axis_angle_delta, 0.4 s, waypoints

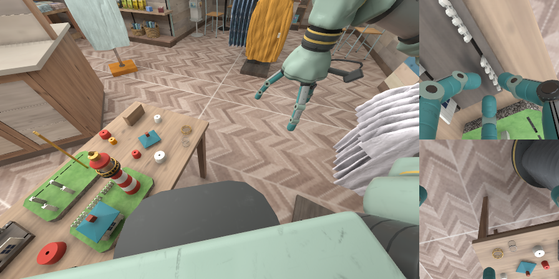R 383 -279 1082, 0 0 -100, -23 97 0, 142, tips 0 -82 147, 71 41 147, -71 41 147. L 249 696 810, 0 0 -100, 52 85 0, 23, tips 0 20 147, 17 -10 146, -17 -10 146. Base. Camera 98 -11 1338, 61 -10 -79, -17 -99 0

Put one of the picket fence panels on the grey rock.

right position: 0.0 0.0 0.0; rotation: 0.63 0.14 -0.76 0.1; middle: 0.0 0.0 0.0
left position: 0.0 -0.1 -3.2; rotation: -0.88 -0.48 0.03 0.6; gripper: 2.4; thumb: 0.0 0.0 0.0; index: 0.0 0.0 0.0; middle: 0.0 0.0 0.0
base: 0.0 0.0 0.0
